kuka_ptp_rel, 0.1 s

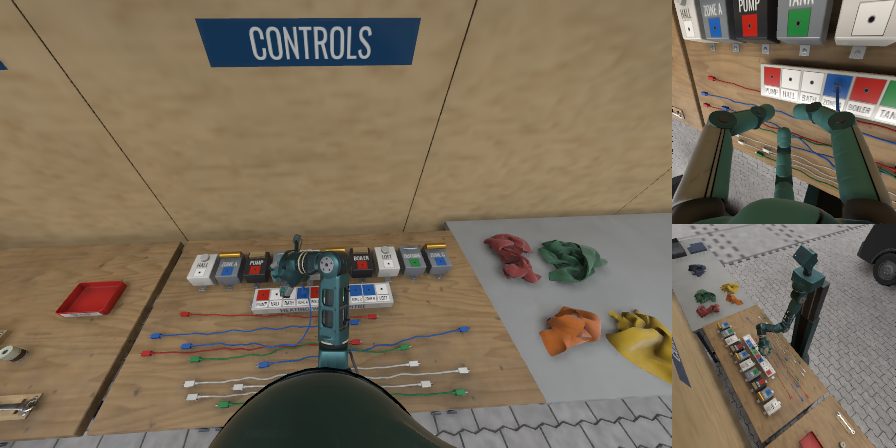R joints 10 13 115 60 -90 138, 488 92 172, 16 42 -89, -51 -74 -44, 27, tips 0 -22 152, 19 11 153, -19 11 153. Torso joints 753. Base. Camera 109 -12 800, 69 -11 -72, -16 -99 0

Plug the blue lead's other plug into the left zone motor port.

PTP_REL {A1 -1.77, A2 -0.81, A3 0.39, A4 1.75, A5 -0.74, A6 -5.85}
GRIP(26.6)
